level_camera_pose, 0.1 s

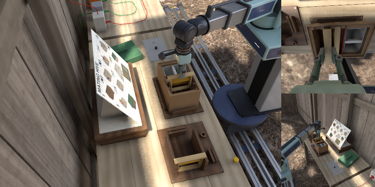R 135 784 800, 0 100 -1, -19 1 98, 21. Camera 987, -5 75 66, 100 7 0
R534696450500600499481501598021

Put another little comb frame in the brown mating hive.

R534705450500600499481501598011
